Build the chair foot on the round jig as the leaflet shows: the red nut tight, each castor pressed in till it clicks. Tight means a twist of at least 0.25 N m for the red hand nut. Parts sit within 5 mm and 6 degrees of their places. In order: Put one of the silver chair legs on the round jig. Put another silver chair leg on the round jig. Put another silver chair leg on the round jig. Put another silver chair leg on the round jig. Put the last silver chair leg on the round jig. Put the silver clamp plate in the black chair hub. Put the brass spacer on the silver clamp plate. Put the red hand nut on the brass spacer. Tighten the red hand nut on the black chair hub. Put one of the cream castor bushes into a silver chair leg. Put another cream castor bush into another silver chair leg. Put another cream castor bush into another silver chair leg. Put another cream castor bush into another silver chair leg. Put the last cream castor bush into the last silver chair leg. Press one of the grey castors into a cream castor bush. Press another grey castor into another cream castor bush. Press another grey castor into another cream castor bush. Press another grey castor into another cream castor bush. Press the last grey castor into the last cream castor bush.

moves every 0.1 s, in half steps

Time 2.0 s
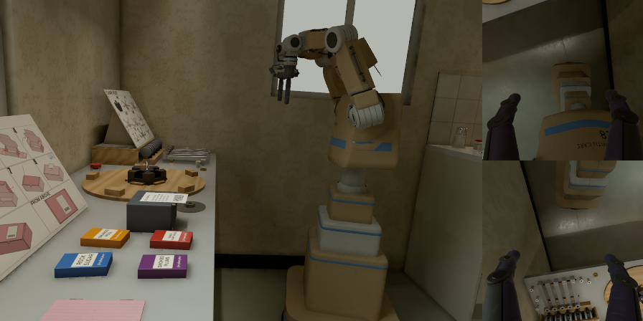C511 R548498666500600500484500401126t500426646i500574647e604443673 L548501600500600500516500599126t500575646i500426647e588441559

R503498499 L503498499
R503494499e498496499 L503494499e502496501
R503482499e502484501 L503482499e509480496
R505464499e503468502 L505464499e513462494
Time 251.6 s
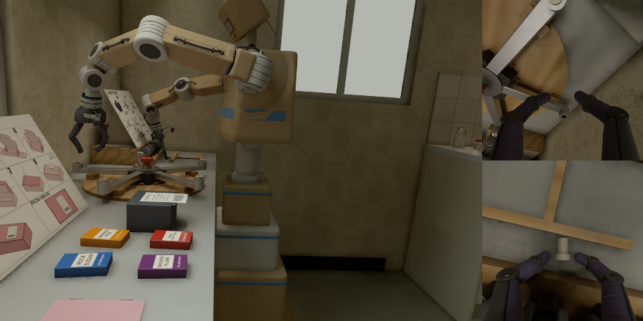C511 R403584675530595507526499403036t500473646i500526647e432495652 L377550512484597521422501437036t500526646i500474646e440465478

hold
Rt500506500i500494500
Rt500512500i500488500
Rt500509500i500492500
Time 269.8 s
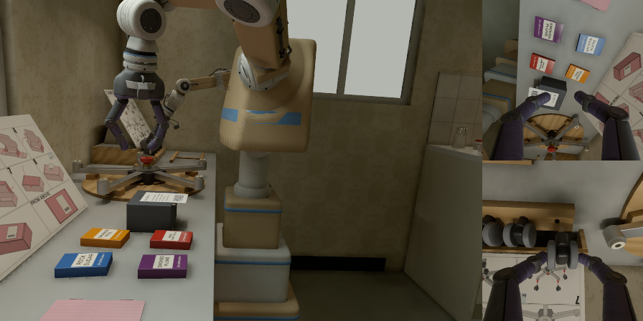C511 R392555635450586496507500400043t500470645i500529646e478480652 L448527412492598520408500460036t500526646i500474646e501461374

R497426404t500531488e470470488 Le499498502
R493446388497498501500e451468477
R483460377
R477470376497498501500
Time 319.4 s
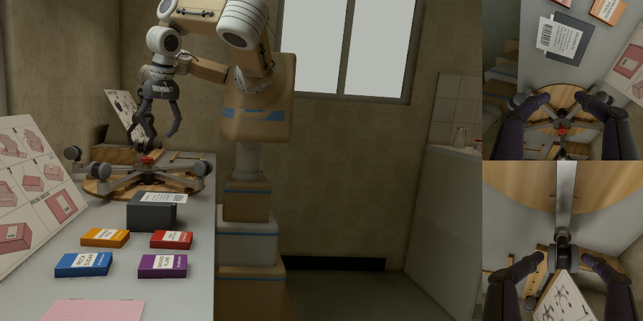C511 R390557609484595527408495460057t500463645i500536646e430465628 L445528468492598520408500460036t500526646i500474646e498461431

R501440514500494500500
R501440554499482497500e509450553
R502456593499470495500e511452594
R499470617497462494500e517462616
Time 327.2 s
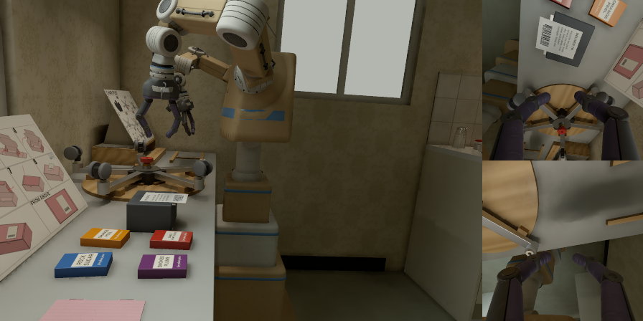C511 R445543618528596497517499599034t500474646i500524646e440455671 L445528468492598520408500460036t500526646i500474646e498461431

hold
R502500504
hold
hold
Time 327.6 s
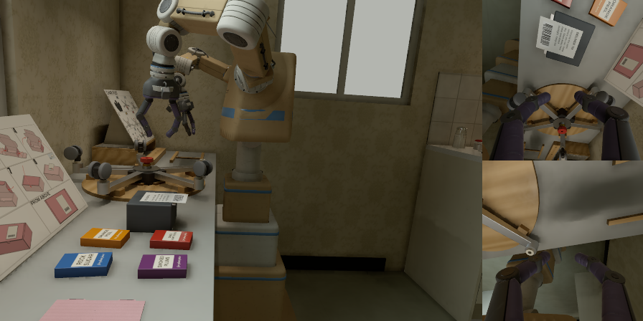C511 R445543619529596496517499598037t500473646i500526646e440455671 L445528468492598520408500460036t500526646i500474646e498461431

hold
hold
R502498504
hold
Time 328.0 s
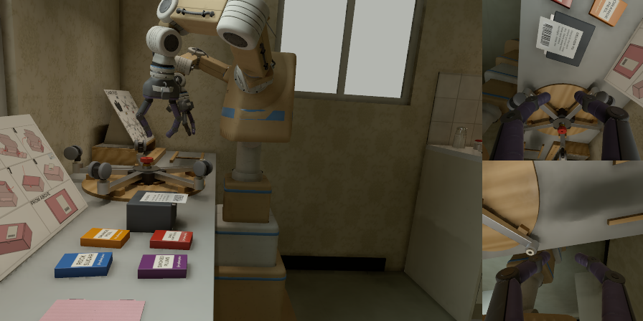C511 R445543619529596495517499598037t500473646i500526646e440455671 L445528468492598520408500460036t500526646i500474646e498461431

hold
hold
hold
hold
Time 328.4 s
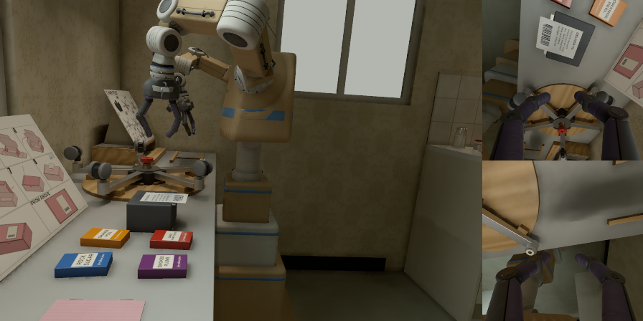C511 R445543619529596496517499598037t500473646i500526646e440455671 L445528468492598520408500460036t500526646i500474646e498461431

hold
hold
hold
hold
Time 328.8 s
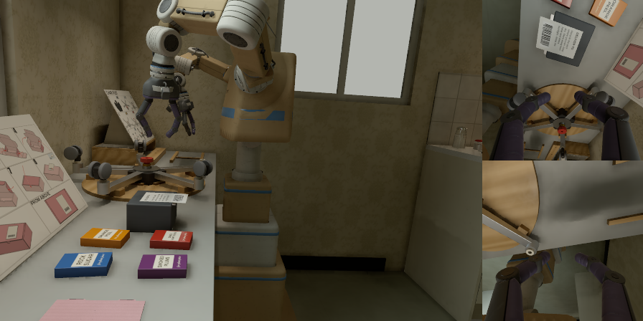C511 R445543619529596496517499598037t500473646i500526646e440455671 L445528468492598520408500460036t500526646i500474646e498461431

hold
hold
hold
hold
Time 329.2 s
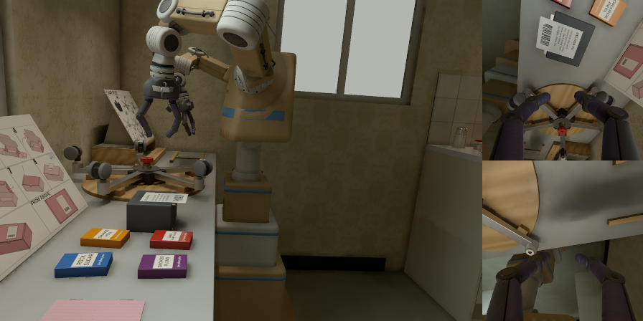C511 R445543619529596496517499598037t500473646i500526646e440455671 L445528468492598520408500460036t500526646i500474646e498461431

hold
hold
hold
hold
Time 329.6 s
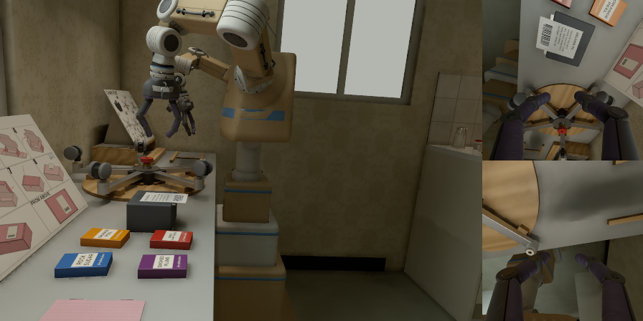C511 R445543619529596496517499598037t500473646i500526646e440455671 L445528468492598520408500460036t500526646i500474646e498461431

hold
R499512530507528500500t500490500i500510500
R497526558517556498500
R499536573520568498500
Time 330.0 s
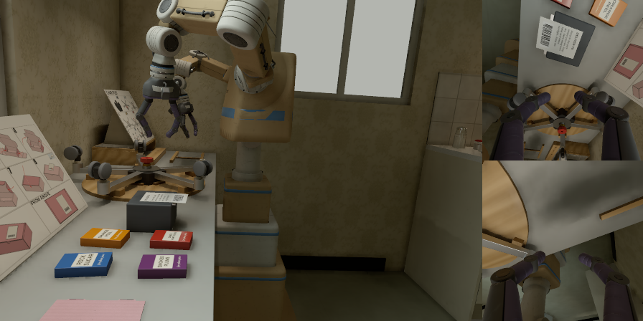C511 R444547626529596495542492591053t500464646i500534646e441458676 L445528468492598520408500460036t500526646i500474646e498461431

R505536576523570497500
R512538579525574496500
R520538578525574496500e531528550
R528540580526574494500e535526548
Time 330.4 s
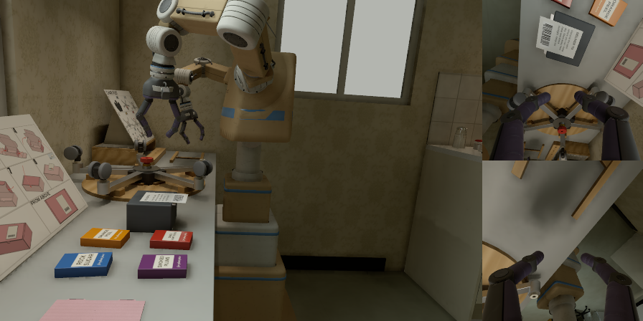C511 R447555642530595496581477554057t500463646i500536646e447465687 L445528468492598520408500460036t500526646i500474646e498461431

R536538578527572493500
R544538576529572494500
R549536575529570494500
R558536572530570492500
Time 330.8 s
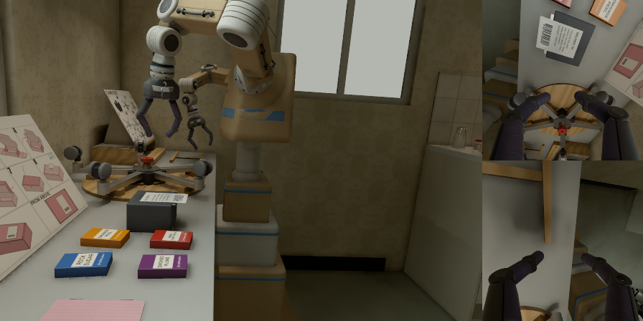C511 R456564659534594499594466500057t500463646i500536646e456471697 L445527468492598520408500460036t500526646i500474646e498461431

R564534569532570488500
R571532566534568489500
R577530563534566489500e549522528
R584526558535566488500
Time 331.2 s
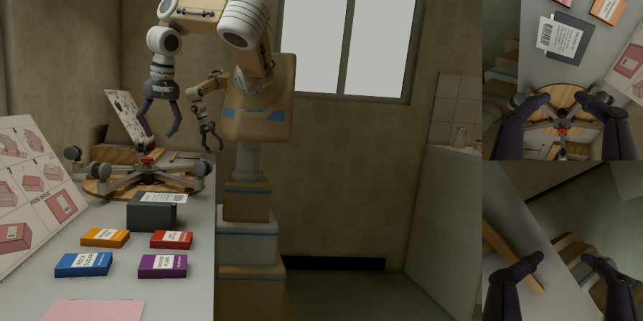C511 R471571672542591502577465447057t500463646i500536646e467478705 L445528468492598520408500460036t500526646i500474646e498461431

R587524553535564488500
R578518540532552488500
R564512530526540492500
R537504516515522495500
